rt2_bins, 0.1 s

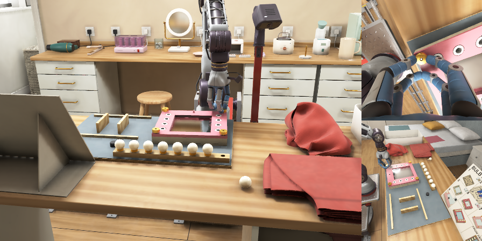R 532 34 866, 0 0 -100, 94 -33 0, 16, tips 19 -16 146, 18 16 146, -18 5 141, -18 -5 141. Base. Camera 1786 86 1314, -92 -15 -37, -15 99 -2

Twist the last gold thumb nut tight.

0 126 130 128 129 127 98 252 128 128 128 128 128 128 128 128 128 128 128 128 128 128 128
